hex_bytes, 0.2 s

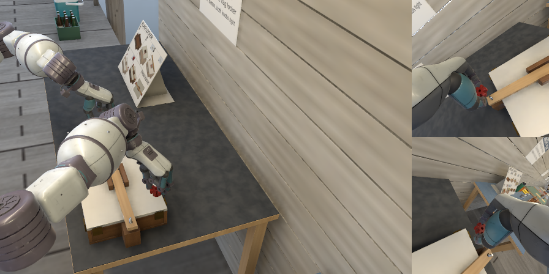R -89 876 837, 0 100 -1, 87 -1 -50, 17, tips 21 32 153, 24 82 154, 9 56 79. L -327 874 1169, 0 100 0, -93 0 -38, 17, tips 22 -32 153, 23 -82 155, 9 -56 78. Base. Camera 1050, 5 62 78, 100 -7 0

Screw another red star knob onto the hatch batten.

73D7B47F88047F8648FB5800800800800800800800800800800800800800800800FBE800800800800800800800800800800800800
